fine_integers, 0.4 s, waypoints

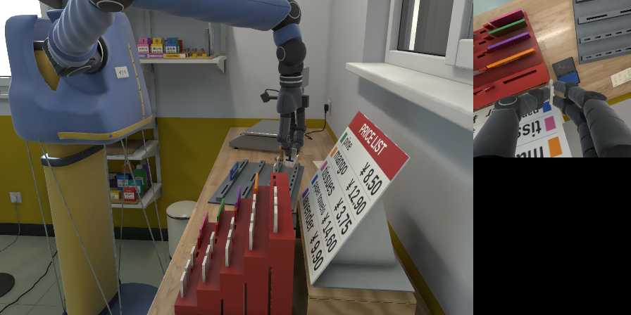R 834 -345 276, 1 8 -100, 25 96 8, 0, tips 0 -13 176, 15 10 177, -15 9 178. Base. Camera 950 -1421 586, -23 92 -30, 97 24 -1
83400,-34503,27571,3983,31095,1232,0,0,-1274,17582,1517,965,17727,-1517,902,17769,0,0,0

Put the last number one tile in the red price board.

83458,-40131,29643,10496,29333,1154,0,0,1208,16295,1517,-797,16801,-1517,-1288,16674,1,4,0
